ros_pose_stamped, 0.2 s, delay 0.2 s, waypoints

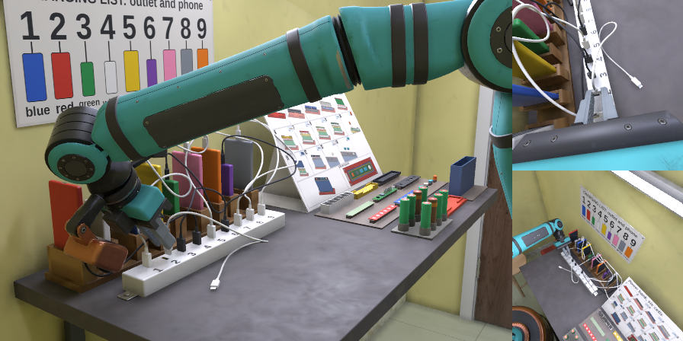R 659 289 69, 10 -60 -79, -98 -18 1, 15. Base. Camera -55 753 384, 71 -67 -23, -69 -73 -1
pose: {position: {x: 0.6594, y: 0.2894, z: 0.0691}, orientation: {x: 0.728, y: -0.604, z: 0.246, w: 0.210}}
gripper: {position: 0.0147}
base: {forward: 0.0000, left: 0.0000, turn_left: 0.000}

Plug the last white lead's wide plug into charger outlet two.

pose: {position: {x: 0.6656, y: 0.2918, z: 0.0670}, orientation: {x: 0.728, y: -0.603, z: 0.250, w: 0.209}}
gripper: {position: 0.0000}
base: {forward: -0.0001, left: 0.0004, turn_left: 0.000}
